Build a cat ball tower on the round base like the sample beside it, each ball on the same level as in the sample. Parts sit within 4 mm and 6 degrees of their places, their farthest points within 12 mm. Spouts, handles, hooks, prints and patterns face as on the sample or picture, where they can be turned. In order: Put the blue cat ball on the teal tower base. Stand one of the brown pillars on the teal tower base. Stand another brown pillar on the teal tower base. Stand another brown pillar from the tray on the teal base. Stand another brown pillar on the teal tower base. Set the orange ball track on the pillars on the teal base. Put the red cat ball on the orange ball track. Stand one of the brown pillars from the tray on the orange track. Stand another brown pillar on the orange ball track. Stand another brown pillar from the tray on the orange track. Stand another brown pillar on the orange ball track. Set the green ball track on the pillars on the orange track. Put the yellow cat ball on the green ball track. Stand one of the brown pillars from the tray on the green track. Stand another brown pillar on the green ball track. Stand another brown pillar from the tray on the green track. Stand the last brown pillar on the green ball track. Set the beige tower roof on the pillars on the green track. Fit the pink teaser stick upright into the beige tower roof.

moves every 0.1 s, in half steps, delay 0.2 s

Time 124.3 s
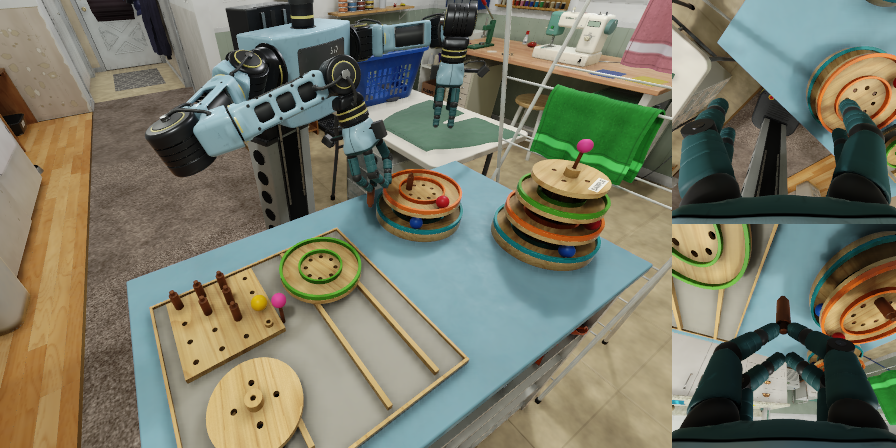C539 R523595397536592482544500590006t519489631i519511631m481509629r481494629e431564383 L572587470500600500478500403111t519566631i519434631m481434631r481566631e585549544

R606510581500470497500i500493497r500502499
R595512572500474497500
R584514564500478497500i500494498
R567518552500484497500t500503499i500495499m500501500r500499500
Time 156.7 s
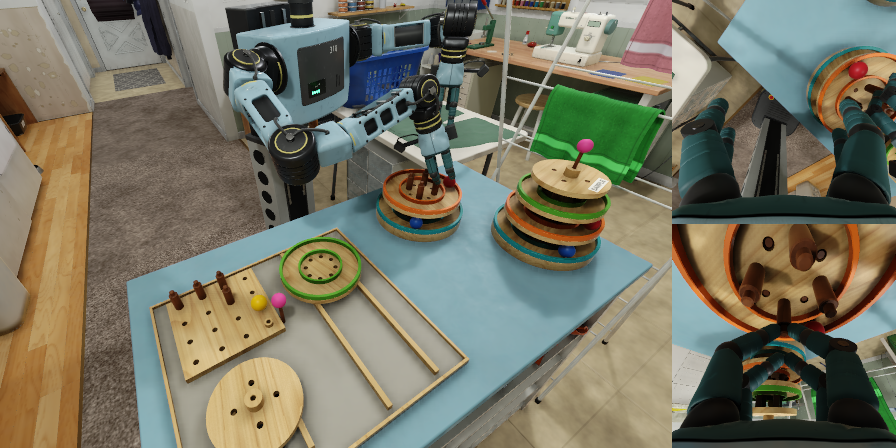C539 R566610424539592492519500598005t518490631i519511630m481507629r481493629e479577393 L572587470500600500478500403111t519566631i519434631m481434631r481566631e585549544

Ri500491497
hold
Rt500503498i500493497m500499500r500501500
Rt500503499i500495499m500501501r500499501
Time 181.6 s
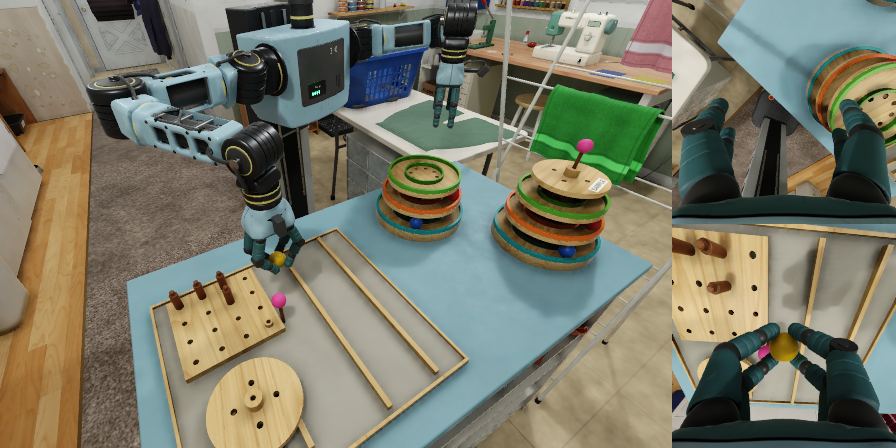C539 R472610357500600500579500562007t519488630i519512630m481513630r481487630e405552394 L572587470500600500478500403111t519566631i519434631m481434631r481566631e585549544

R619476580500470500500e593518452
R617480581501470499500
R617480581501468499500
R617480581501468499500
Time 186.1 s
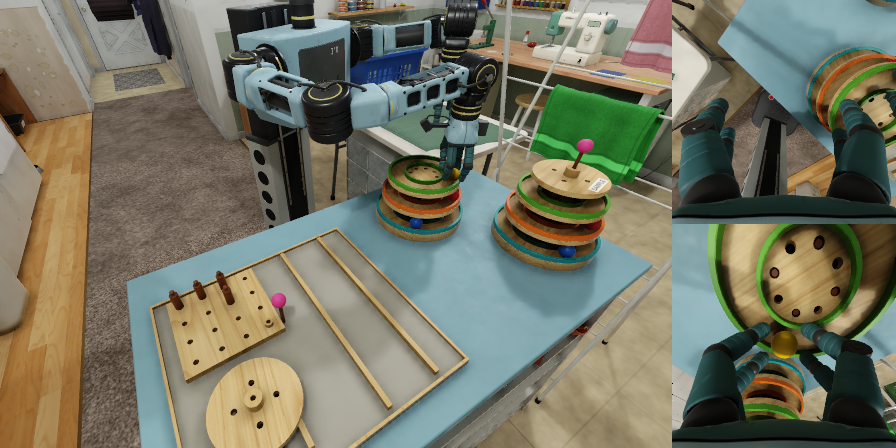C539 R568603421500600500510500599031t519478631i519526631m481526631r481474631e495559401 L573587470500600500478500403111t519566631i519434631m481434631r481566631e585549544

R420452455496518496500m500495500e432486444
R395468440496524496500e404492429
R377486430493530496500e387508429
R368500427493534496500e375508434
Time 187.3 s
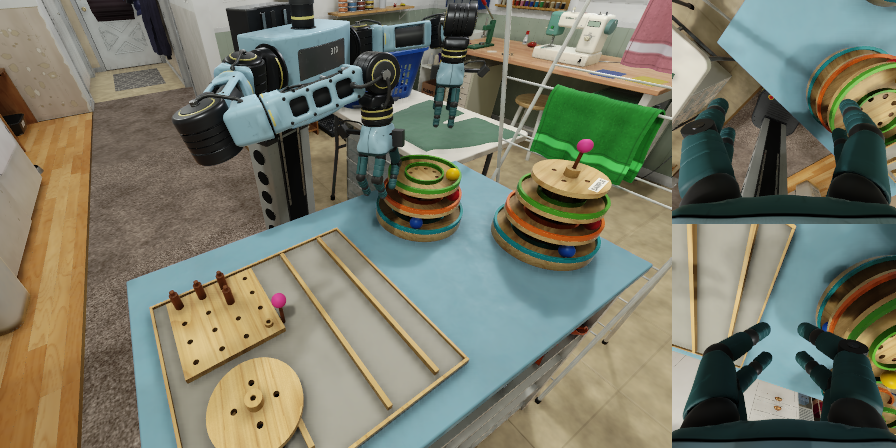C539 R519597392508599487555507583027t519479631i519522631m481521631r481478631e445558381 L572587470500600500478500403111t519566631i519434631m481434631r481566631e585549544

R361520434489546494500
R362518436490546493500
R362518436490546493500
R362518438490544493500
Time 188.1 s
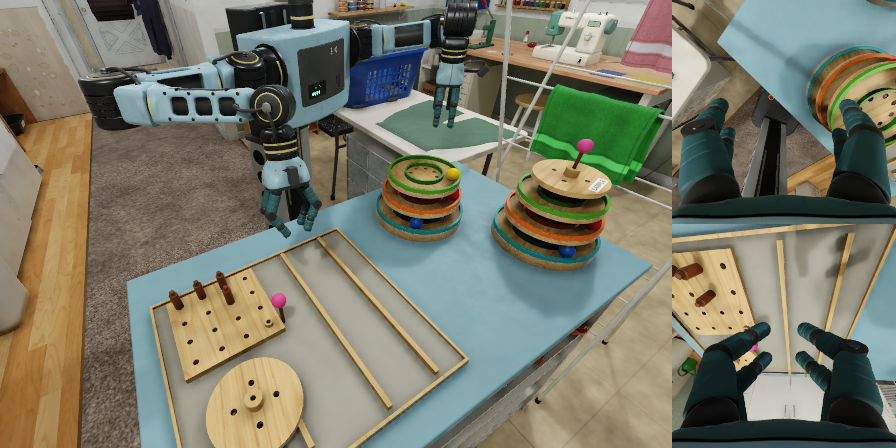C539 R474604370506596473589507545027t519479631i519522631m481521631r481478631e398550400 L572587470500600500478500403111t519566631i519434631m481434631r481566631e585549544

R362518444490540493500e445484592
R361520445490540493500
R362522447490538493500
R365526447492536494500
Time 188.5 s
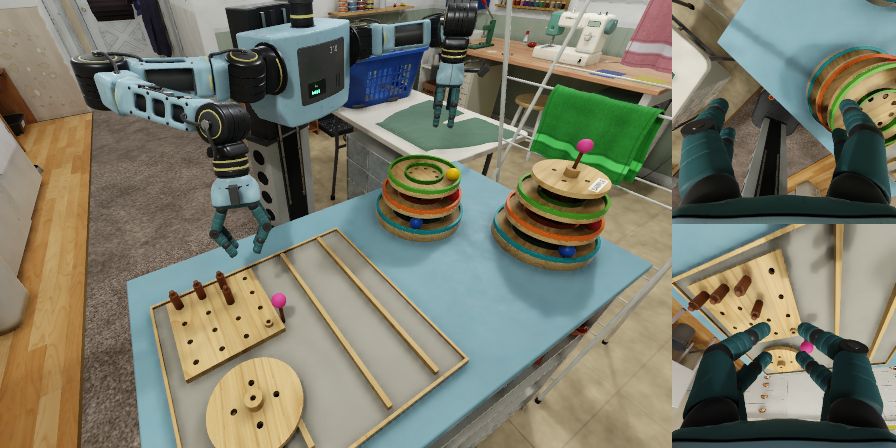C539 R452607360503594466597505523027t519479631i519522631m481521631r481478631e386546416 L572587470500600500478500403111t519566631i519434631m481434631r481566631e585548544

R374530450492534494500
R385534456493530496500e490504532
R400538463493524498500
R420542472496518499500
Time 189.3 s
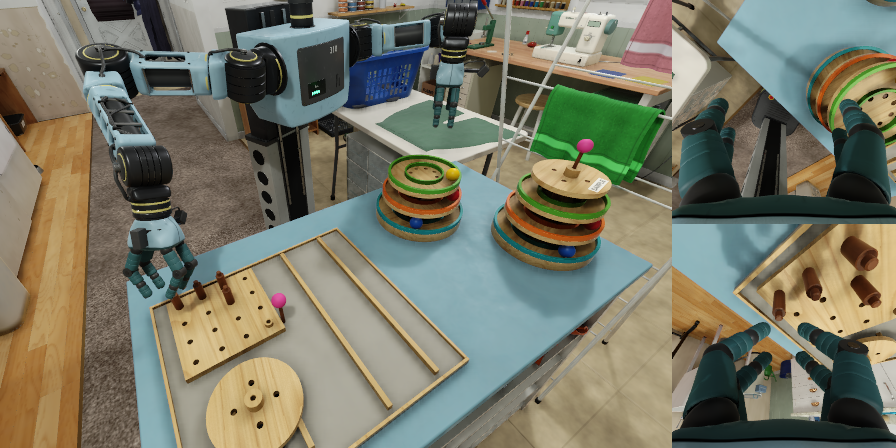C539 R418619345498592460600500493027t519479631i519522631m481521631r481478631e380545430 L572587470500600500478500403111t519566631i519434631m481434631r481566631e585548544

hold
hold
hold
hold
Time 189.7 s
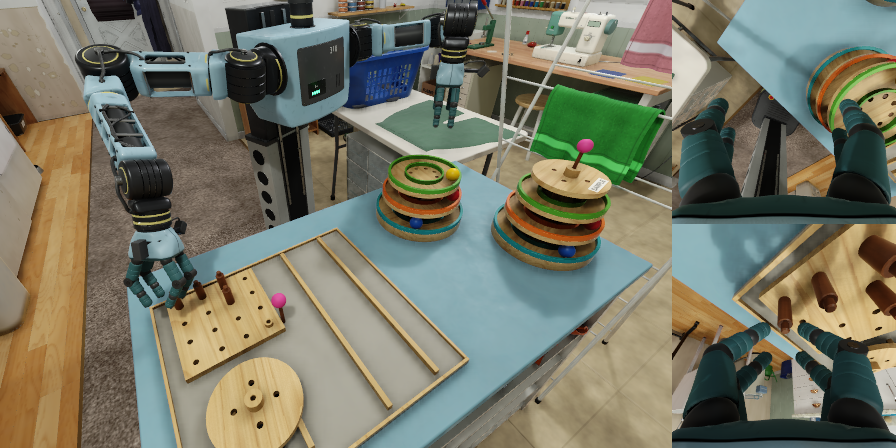C539 R416623345497591459600500493027t519479631i519522631m481521631r481478631e381546428 L572587470500600500478500403111t519566631i519434631m481434631r481566631e585548544

hold
hold
R501498504
R503496506
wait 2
R500498503
hold
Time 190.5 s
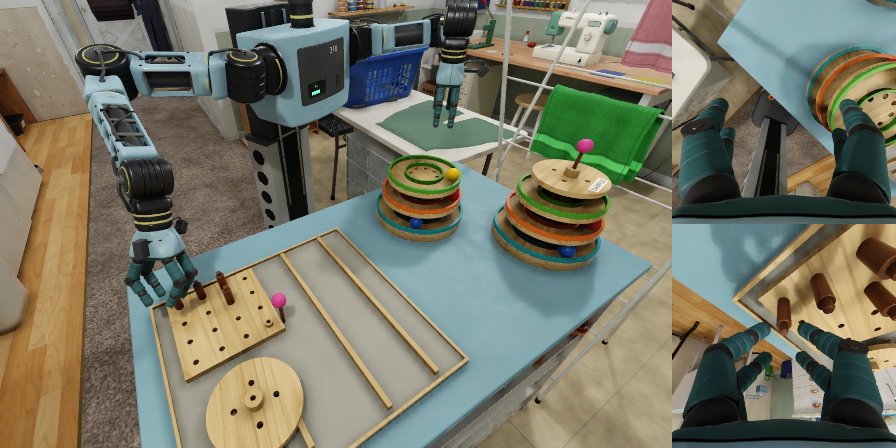C539 R417623345497591459600500493027t519479631i519522631m481521631r481478631e381546429 L572587470500600500478500403111t519566631i519434631m481434631r481566631e585548544

hold
Rt500506500i500491500m500494500r500508500
Ri500489500r500511500
Rt500506500i500495500m500494500
Rt500506500i500495500m500494500r500505500
Rt500503499i500497499m500497499r500502499
Rt500509496i500486494m500487494r500511495
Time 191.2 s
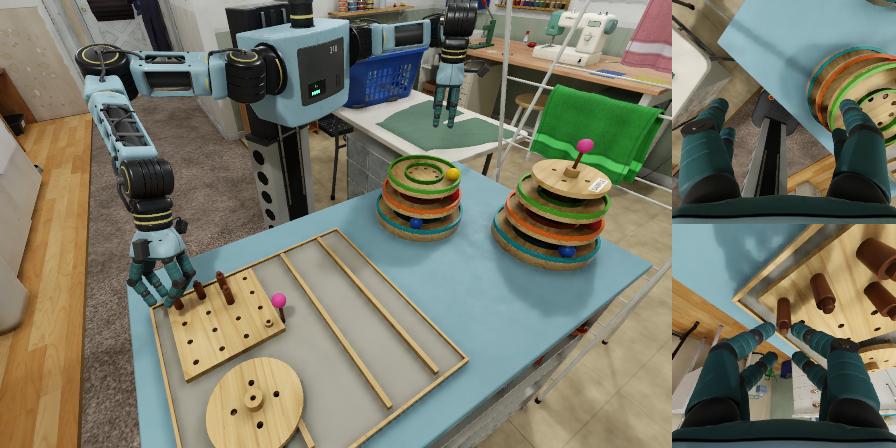C539 R417623345497591459600500493014t519484631i519514631m481516631r481486631e381546429 L572587470500600500478500403111t519566631i519434631m481434631r481566631e585548544

R500494503t500503499i500497499m500497499r500502499
R500482503t500506498i500493497m500492497r500507497
R500464503i500493498m500495499r500504499e496502513
R504438504500498500500t500507498i500491497m500494498r500506498
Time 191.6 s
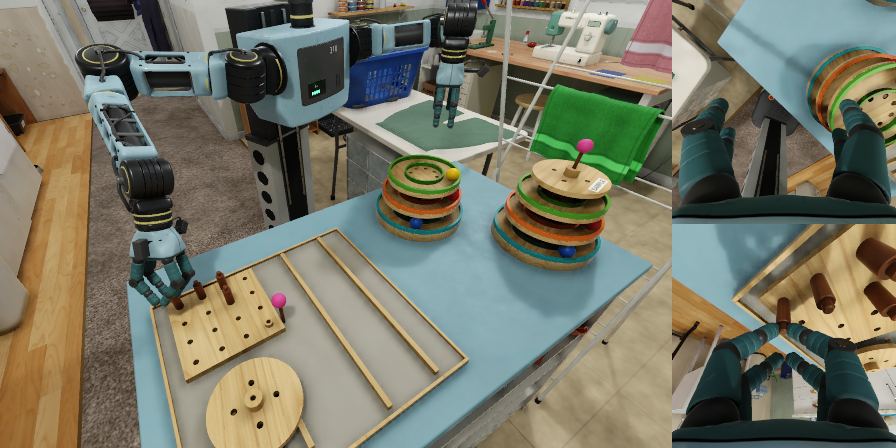C539 R417623345497591459600500493006t519489630i519510630m481508629r481493629e381546429 L572587470500600500478500403111t519566631i519434631m481434631r481566631e585548544

R513416507500492500500i500489496m500494498r500507498
R532396510500482500500t500508497i500488495m500492497r500508497
R553390518500472500500t500509496i500486494m500491496r500509496
R583398525500466500500i500487494e500494500
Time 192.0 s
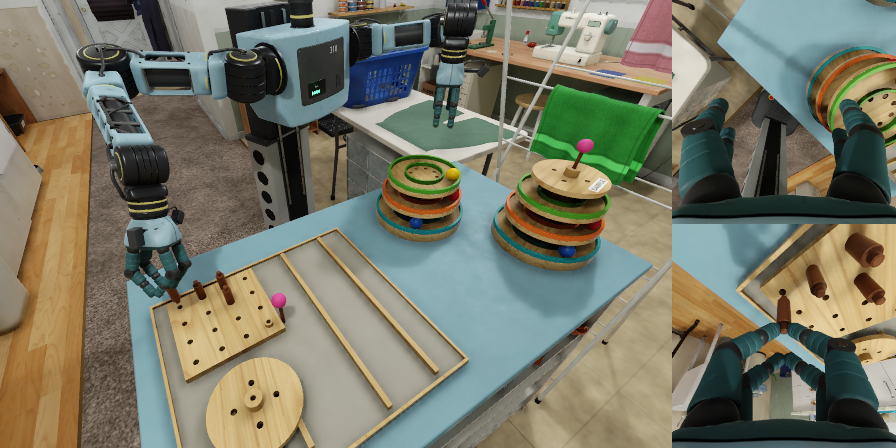C539 R418615345498591459600500494005t519490630i519511631m481507629r481494629e380545431 L572587470500600500478500403111t519566631i519434631m481434631r481566631e585548544

R606416534500462500500t500506498i500490496m500494498r500506498e503500486
R622440540500458500500t500505498i500492496m500496498r500504498e508508468
R631458546500456500500t500504499i500493497m500497499r500503499
R636472552500454500500i500494498m500498499r500502499
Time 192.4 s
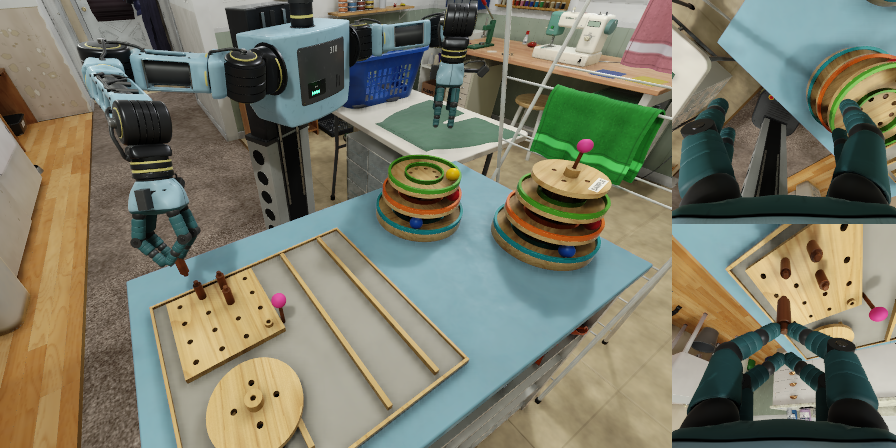C539 R429599349504591459599500510004t519490630i519510630m481506629r481494629e380543432 L572587470500600500478500403111t519566631i519434631m481434631r481566631e585548544

R638480556500452500500t500503499i500495498m500499499r500501499
R636484560500452500500i500496499m500499500r500501500
R636484563500450500500t500502499i500496499m500501500r500499500
R633484566500450497500e538518424
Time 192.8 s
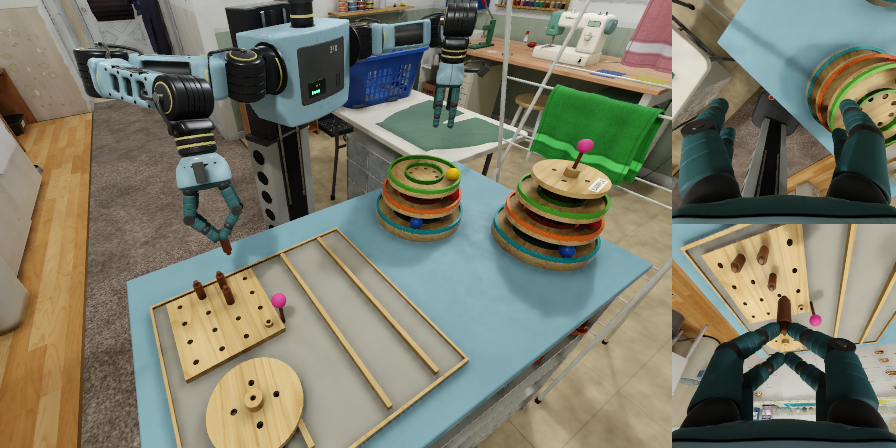C539 R451593356514591462594501534005t519489631i519511631m481507629r481494629e383544424 L572587470500600500478500403111t519566631i519434631m481434631r481566631e585548544

R632484567500450497500i500497499
R629484570500450497500i500496498
R626484573501450499500t500503499i500494498m500498500r500502500
R623484576501448499500t500504499i500493497m500496499r500503499
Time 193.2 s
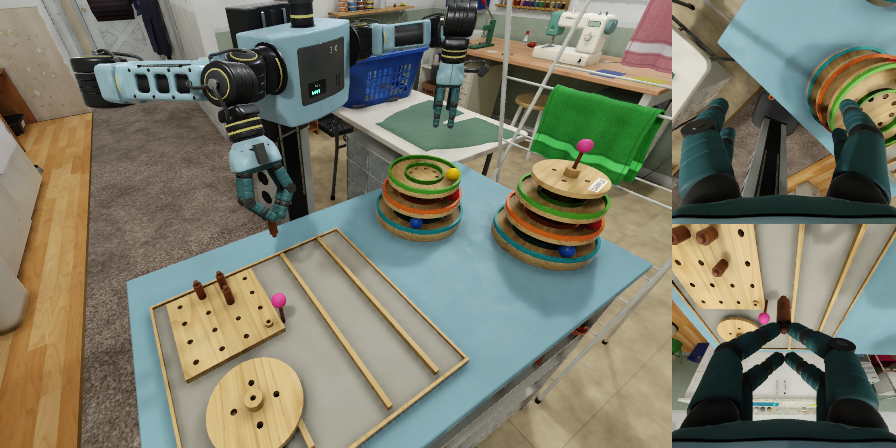C539 R472591366523591467581501559006t519489631i519511631m481508630r481493629e388546412 L572587470500600500478500403111t519566631i519434631m481434631r481566631e585548544

R622484577501450499500i500492497r500504499
R622484580499450499500i500494498m500498499r500502499
R620484584499450499500t499503499i500496499m500499500r500501500
R619484588500450500500t499502499i500497499m500501500r500499500
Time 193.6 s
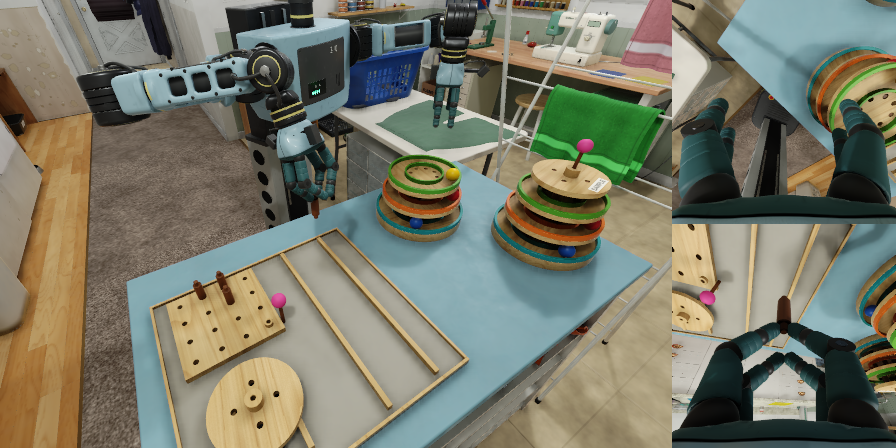C539 R493588378532592475561500579005t519489631i519511631m481507629r481493629e400549398 L572587470500600500478500403111t519566631i519434631m481434631r481566631e585548544

R617484590501452499500i500497499
R616484591501454499500t500501500i500498499m500502501r500498501e638522450
R613484594500454497500e638516464
R610486597500456497500e639508477
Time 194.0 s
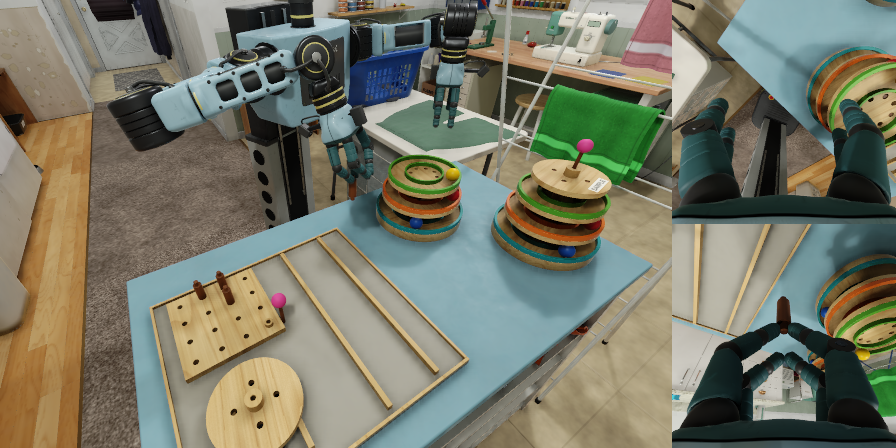C539 R513586392537592485537501593006t518489631i519511631m481508630r481493630e420555385 L572587470500600500478500403111t519566631i519434631m481434631r481566631e585548544

R607488597500458497500m500501500
R602494594500462497500r500499500
R592500589500466500500
R579508579500472500500i499499499m500501500
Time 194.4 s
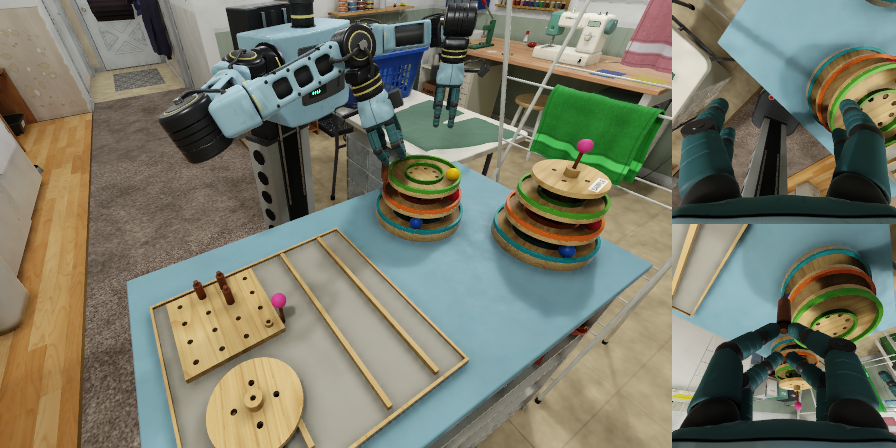C539 R531584407540592495513500599007t518489631i519511631m481509631r481491630e443557381 L573587470500600500478500403111t519566631i519434631m481434631r481566631e585548544

R565514568501478499500
R549524550500486497500t500501499
R533528534i499498500
R517530520i499497500
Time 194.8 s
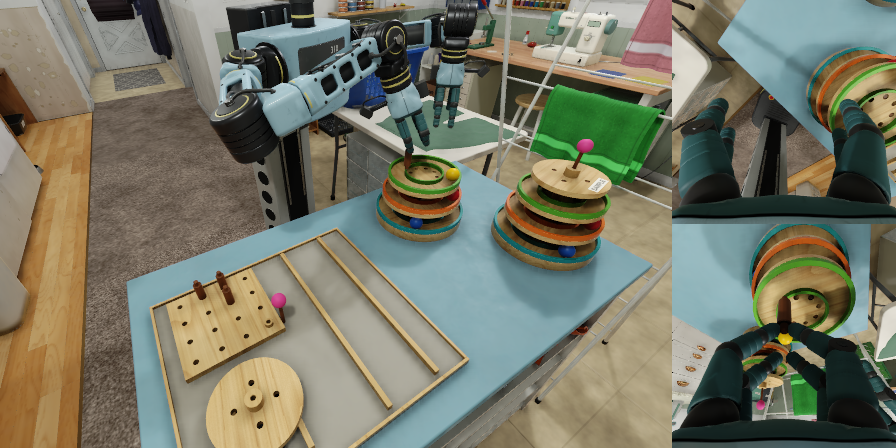C539 R546585421540592502496500600007t518489631i519512631m481510630r481491630e462558382 L573587470500600500478500403111t519566631i519434631m481434631r481566631e585548544

R506524509t500502499i499495498m500497499r500502499
Rt500505499i499492497m500494498r500506498
R499506501t500505498i499492497
Ri499493497
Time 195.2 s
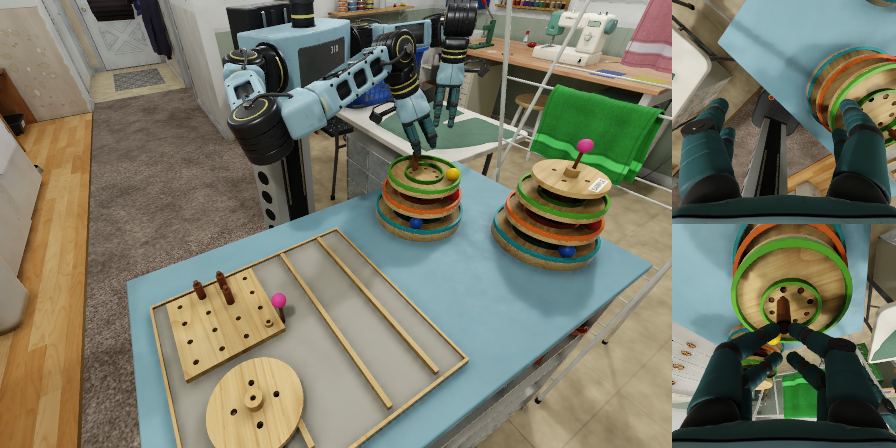C539 R550589425540591503493500600007t518489631i519512631m481510630r481491630e466560384 L573587470500600500478500403111t519566631i519434631m481434631r481566631e585548544

Rt500503499i499495499m500499500r500501500
Rt500502499i499496499m500501500r500499500
Rt500502500i499497499
Rt500501500i499497499m500501500r500499500
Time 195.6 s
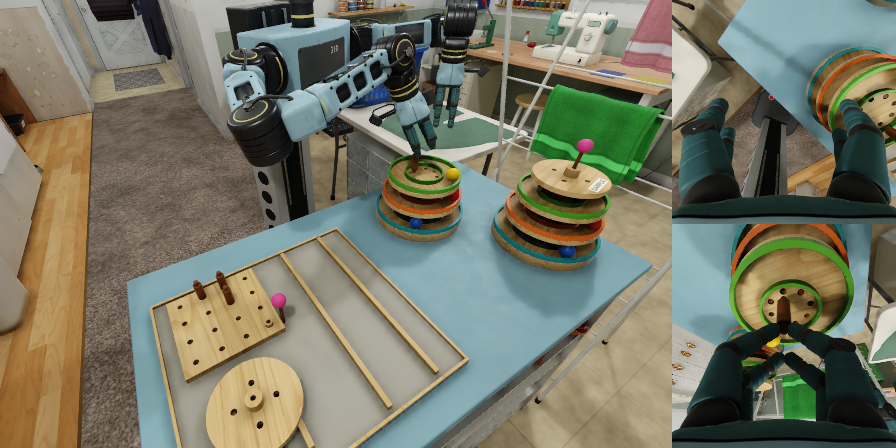C539 R550590425541591503493500600005t518490631i519511631m481507630r481494630e466561384 L573587470500600500478500403111t519566631i519434631m481434631r481566631e585548544

Ri499498499r500499501
R497500500i499498499m500501500
Ri499498500m500502501r500498501
Ri499498499
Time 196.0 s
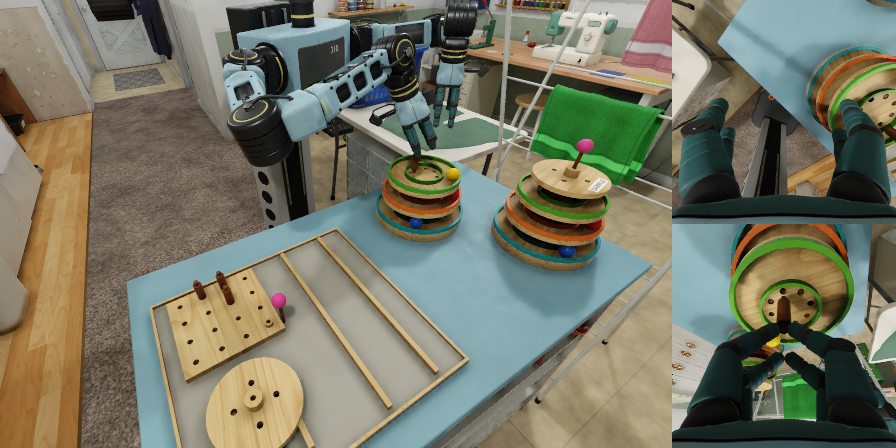C539 R550590425541591503493500600006t518489631i519511631m481508630r481492630e466561384 L573587470500600500478500403111t519566631i519434631m481434631r481566631e585548544

hold
Ri499498499
Ri499499499
Ri499499500
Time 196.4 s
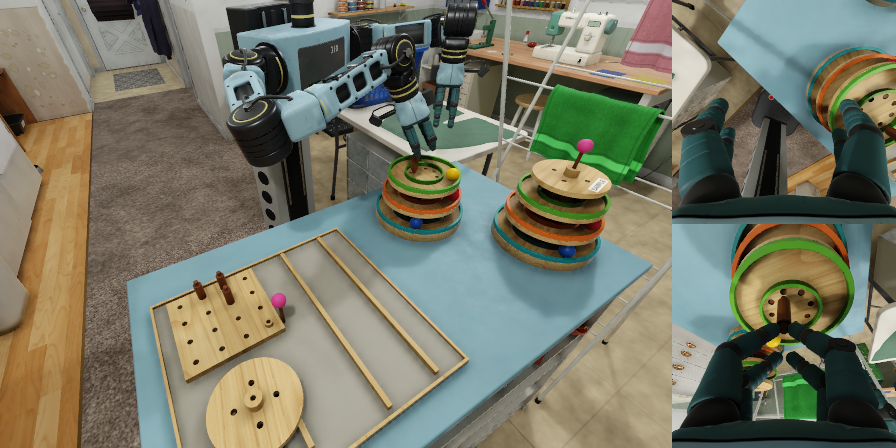C539 R550590425541591503493500600007t518489631i519512631m481510631r481491631e466561384 L573587470500600500478500403111t519566631i519434631m481434631r481566631e585548544

R497504500
R494512500i499498500
R494518500t500501500i499498499
R496520499i499498499
R500520500i499498499
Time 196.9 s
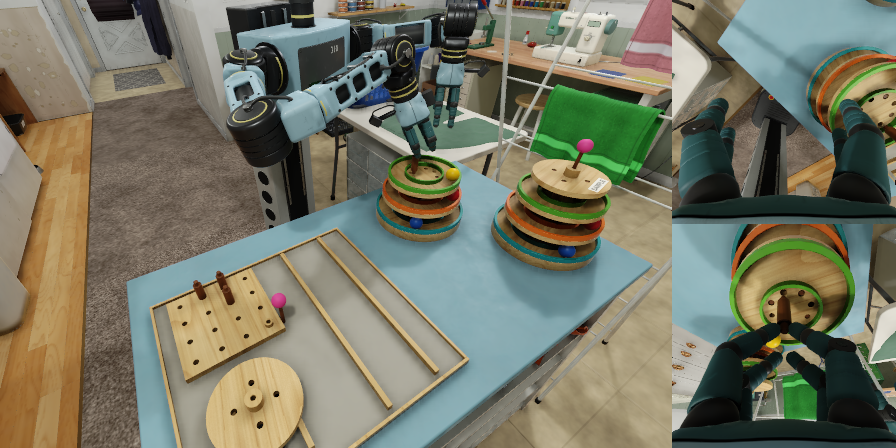C539 R550591425541591503493500600007t518489631i519512631m481510631r481491631e466561384 L573587470500600500478500403111t519566631i519434631m481434631r481566631e585548544

R503522503
R506524503
R504526501
R503526500
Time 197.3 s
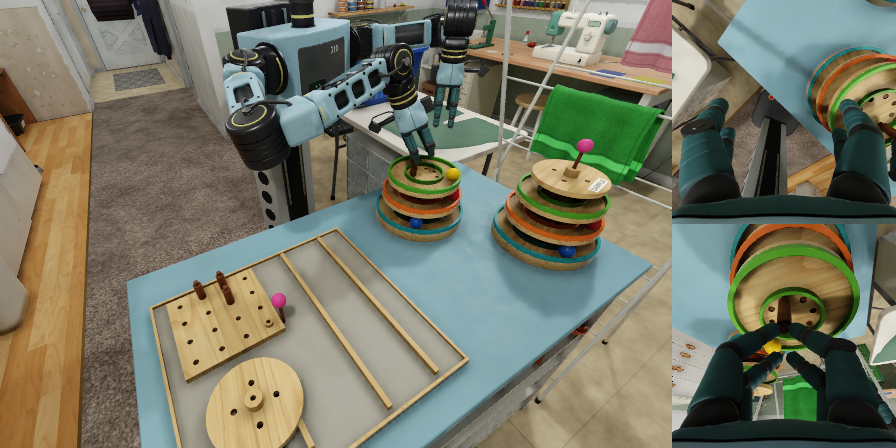C539 R550594425541591503493500600007t518489632i519512631m481510631r481491631e465563384 L573587470500600500478500403111t519566631i519434631m481434631r481566631e585548544

R501524501
R501522501
hold
Ri500498500
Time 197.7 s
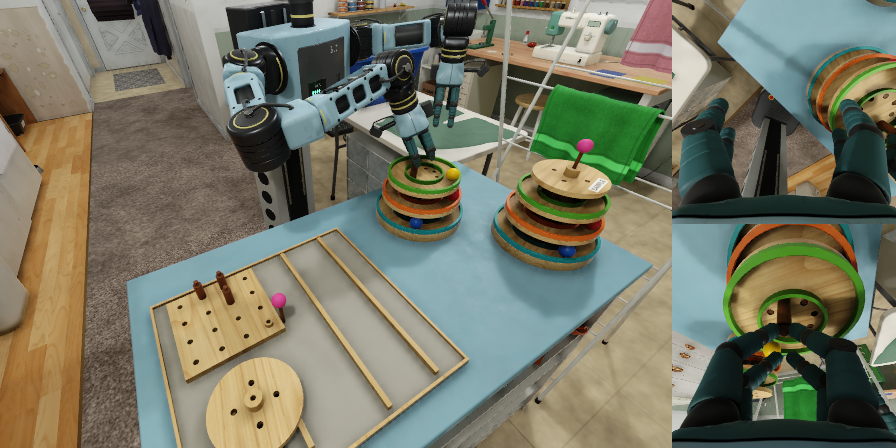C539 R550597425541591503493500600006t518489631i519512631m481510631r481491631e465564384 L572587471500600500478500403111t519566631i519434631m481434631r481566631e585548544

R503520500t501503499i500496499m500498499r500502499
R500510500t501504499i500494499m500496498r500504498
R497498500i500493499m500495498r500505498
R494492500t501505499i500491498m500494498r500506498
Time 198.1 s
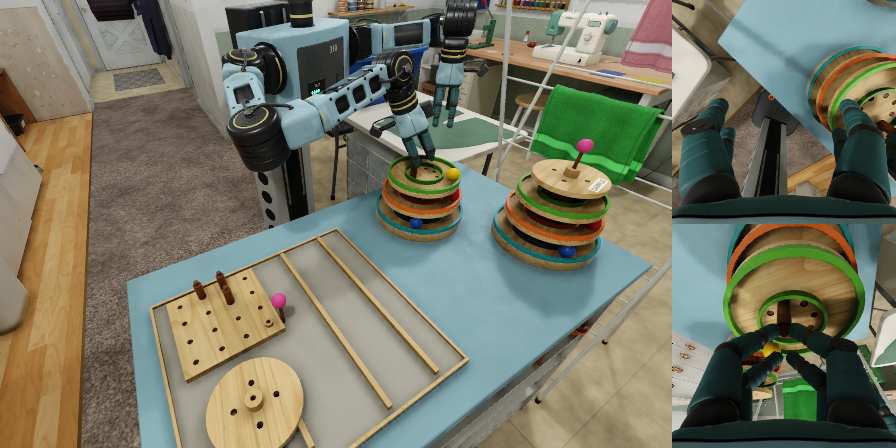C539 R550597425541591502493501600006t518489631i519512630m481510630r481491630e465564384 L572587471500600500478500403111t519566631i519434631m481434631r481566631e585548544

Rt500505498r500504498
Ri500492497m500497499
Rt500503499i500495498m500499500r500501500
Rm500501500r500499500
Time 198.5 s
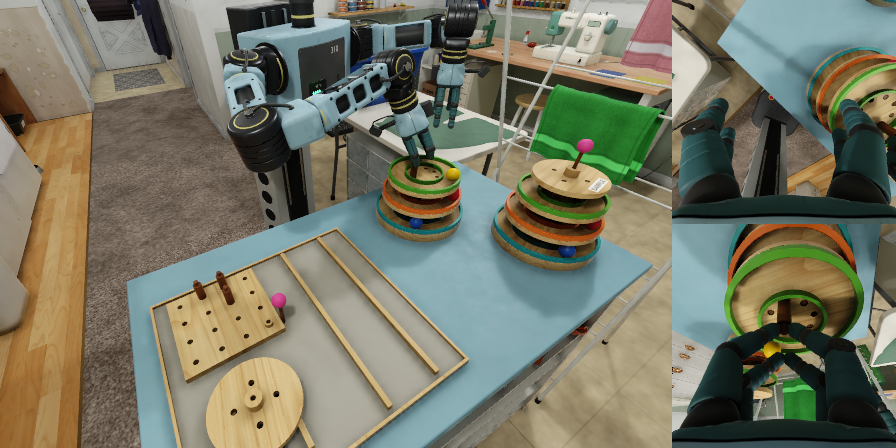C539 R550596425540591503493500600006t518489631i519511631m481507629r481494629e465564384 L573587470500600500478500403111t519566631i519434631m481434631r481566631e585548544

Rt500502499i500496498
Rt500502499i500497499
R499496501t500501500i500499500m500499500r500501500
R499488501t500499500i500502500m500501500r500499500
R497472500t500496500i500504500m500503500r500497500
R490458496t500493499i500507499m500507500r500492500
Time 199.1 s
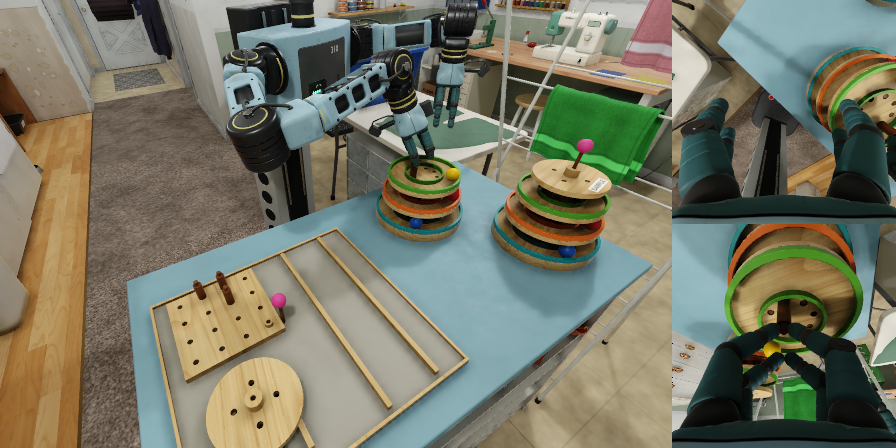C539 R550596425541591503493500600007t518489631i519512631m481508630r481493630e465564384 L573587470500600500478500403111t519566631i519434631m481434631r481566631e585548544

R478454483500504500500t500493500i500506500m500508501r500491501
R460460464500508500500t500496500i500504500m500507501r500492501e456478487
R437476441500518500500m500505501e425482483
R418492424500528500500r500497501
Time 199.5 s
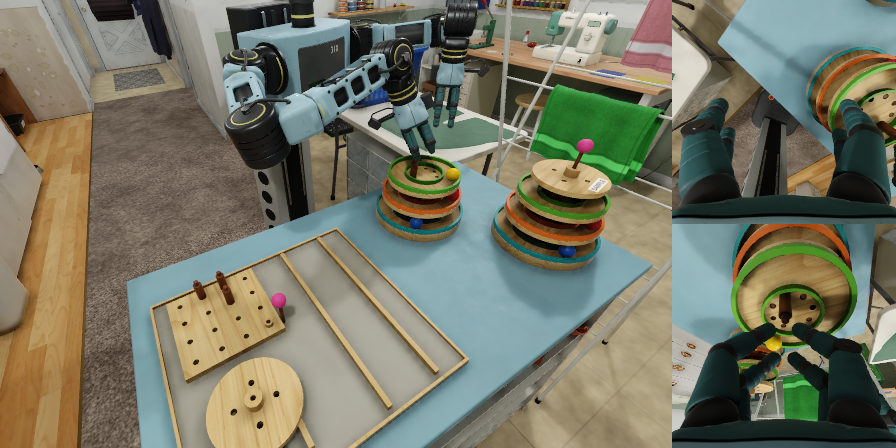C539 R549591424541591503493500600018t518483631i519517631m481513630r481487630e464561383 L573587470500600500478500403111t519566631i519434631m481434631r481566631e585548544

R402506414500536500500
R395516409500542500500
R393522406500544500500m500501500
R393526409500546503500
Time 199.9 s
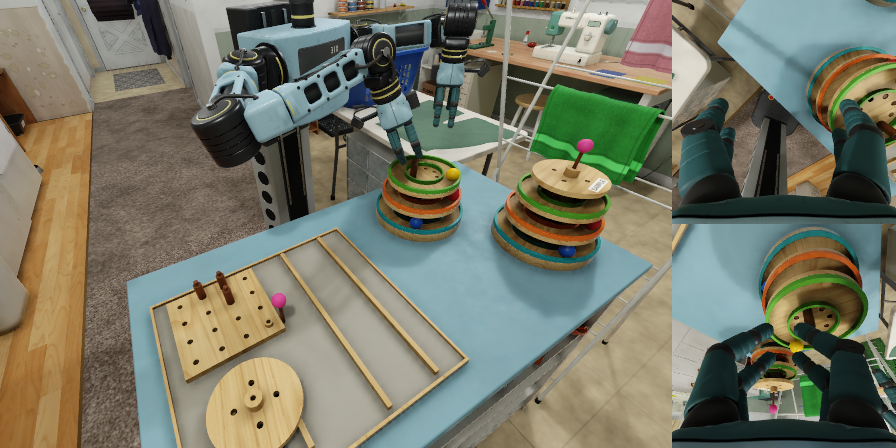C539 R538588413541591498506500600021t518482631i519518631m481517631r481482631e450559381 L573587470500600500478500403111t519566631i519434631m481434631r481566631e585548544

R393528412500548503500
R394528416500550503500
R395528420499550501500
R395528423499550501500
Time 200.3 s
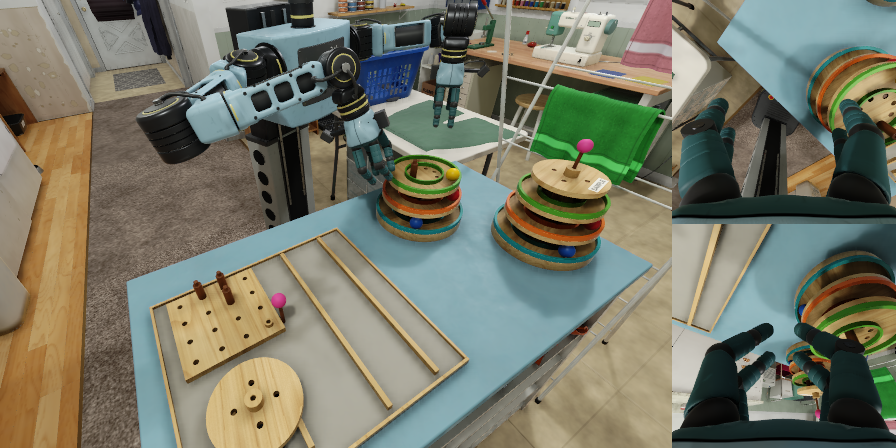C539 R520592397539591488531499595021t518482631i519518631m481518631r481482631e427557383 L572587470500600500478500403111t519566631i519434631m481434631r481566631e585548544

R395526426499548501500
R395526429500548503500
R394526430501548501500e420470564
R392526429500550500500e430472565
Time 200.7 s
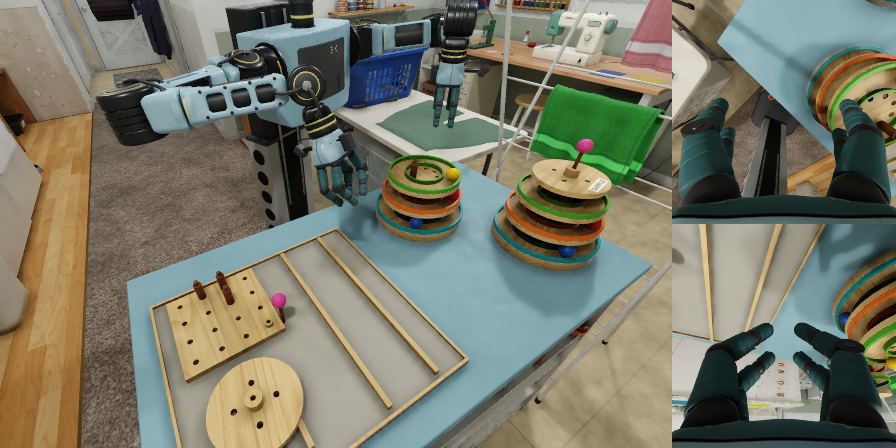C539 R503597384534591477556500583021t518482631i519518631m481518631r481482631e408552391 L572587470500600500478500403111t519566631i519434631m481434631r481566631e585548544

R391526430500550500500e440474564
R387528432499548501500e451476561
R385528433499548501500
R381530432499548501500
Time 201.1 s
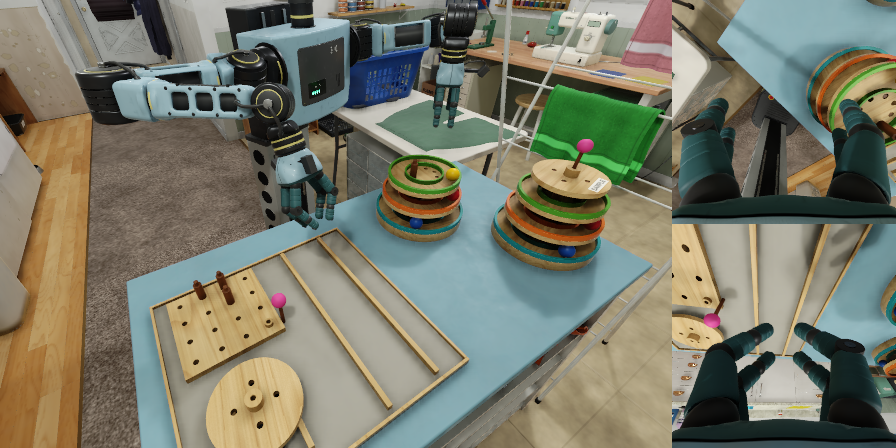C539 R486601372527591469576499565021t518482631i519518631m481518631r481482631e396547402 L572587470500600500478500403111t519566631i519434631m481434631r481566631e585548544

R378534434499548501500
R381536437499544501500
R386540443499540501500e480492536
R398542449500534500500e488494525
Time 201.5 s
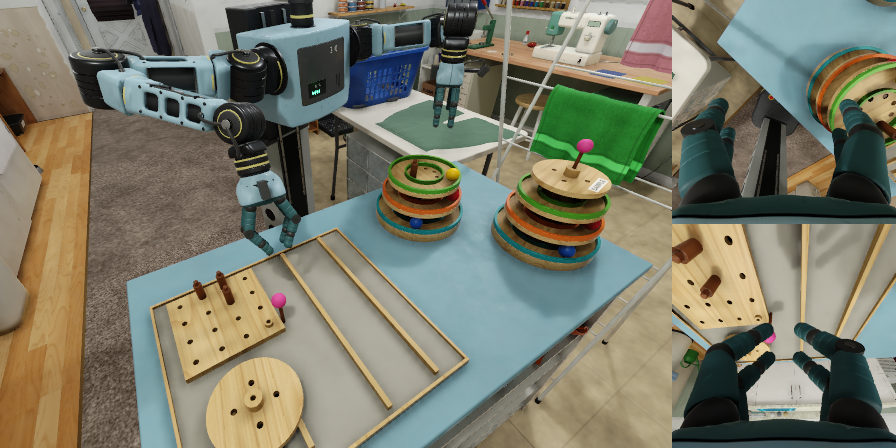C539 R467607360518591463591499542021t518482631i519518631m481518631r481482631e389543412 L572587470500600500478500403111t519566631i519434631m481434631r481566631e585548544

R413546459500528500500e493498515
R431548469501520501500e499498504
R454548481e501502496
R473544490499506501500
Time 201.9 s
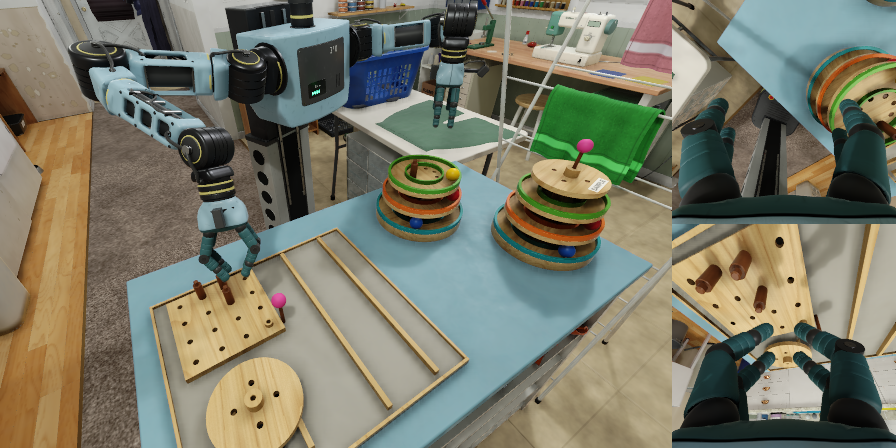C539 R449614351510591461597499522021t518482631i519518631m481518631r481482631e386542418 L572587470500600500478500403111t519566631i519434631m481434631r481566631e585549544

R489536497499502501500
R496526501
hold
hold
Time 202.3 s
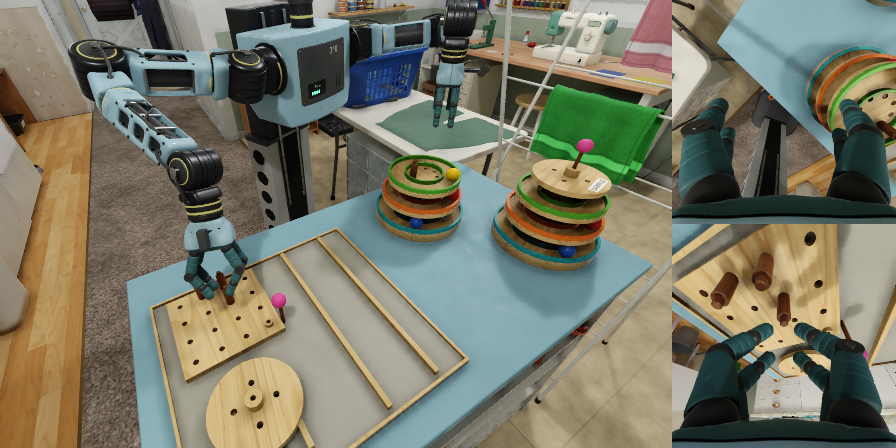C539 R443621348507591460598500517021t518482631i519518631m481518631r481482631e386542417 L572587470500600500478500403111t519566631i519434631m481434631r481566631e585548544

R500500503
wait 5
R501496504
hold
hold
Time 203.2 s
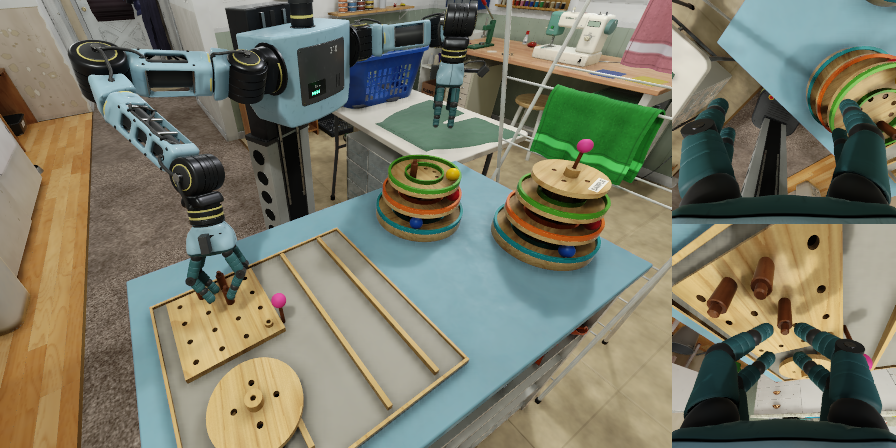C539 R443623348507591460598500517021t518482631i519518631m481518631r481482631e387542416 L572587470500600500478500403111t519566631i519434631m481434631r481566631e585548544

hold
Rt500502500i500498500m500498500r500503500
Rt500504500i500495500m500496500r500505500
R500500500t500504500r500505500
Rt500504500i500495500m500496500r500505500
Rt500504500i500496500m500496500
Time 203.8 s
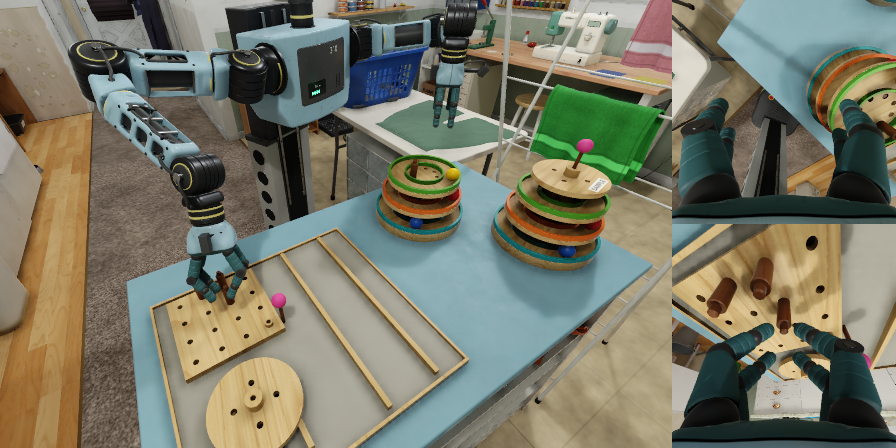C539 R443623348507591460598500517018t518483631i519517631m481517631r481484631e387542416 L572587470500600500478500403111t519566631i519434631m481434631r481566631e585548544

R500498503t500504499i500494498m500494498r500507498
Rt500512495i500482492m500482492r500518491
Rt500506497i500489495m500490496r500511495
Rt500506498
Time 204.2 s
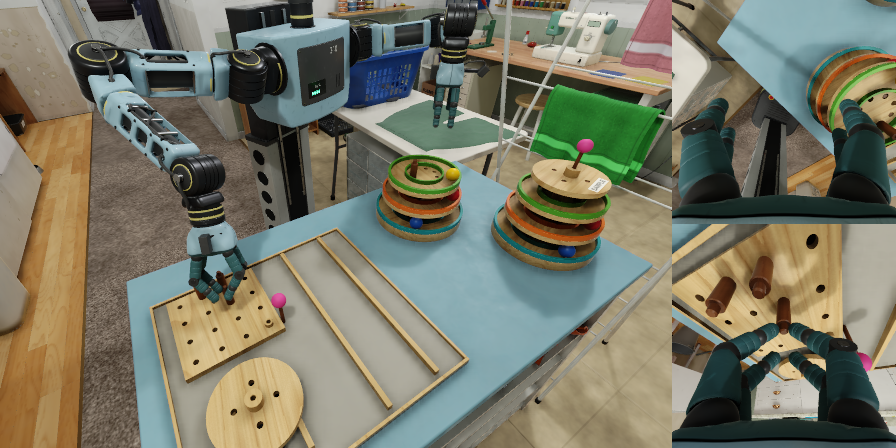C539 R443623348507591460598500517008t518488631i519512631m481512631r481489631e387542416 L572587470500600500478500403111t519566631i519434631m481434631r481566631e585548544

R500488503t500506498i500491496m500495498r500506498
R500474503i500491497
R510454507500498500500t500506498i500492497m500495498r500505498
R528440515500496500500t500505498m500496499
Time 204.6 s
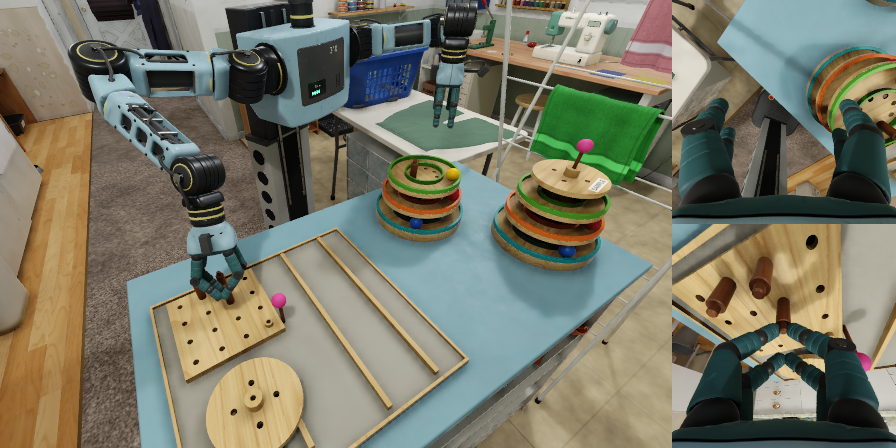C539 R443623348507591460598500517005t518489630i519510630m481507628r481495628e387542416 L572587470500600500478500403111t519566631i519434631m481434631r481566631e585548544

R556430526500488500500i500493497m500497499r500504498
R583430537500480500500i500491497m500495498r500505498
R604434550500472500500t500506498i500491496e512516472
R615442556500466500500i500490496m500494498r500506498
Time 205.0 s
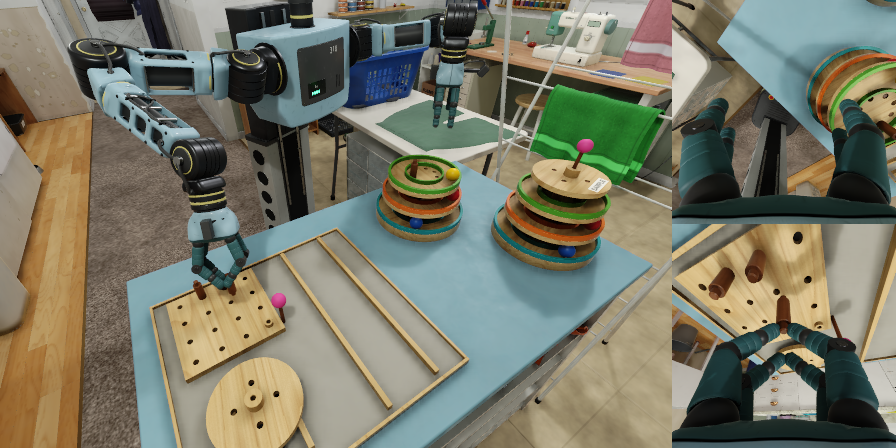C539 R447615349508591460598500519005t518489630i519510630m481507629r481495629e386541417 L572587470500600500478500403111t519566631i519434631m481434631r481566631e585548544

R621446561500462500500i500489495m500493497r500507497
R622452566499460499500i500489496
R622454568499458499500i500490497m500494498r500506498
R620458573500458497500t500505498i500492497m500496498r500505498
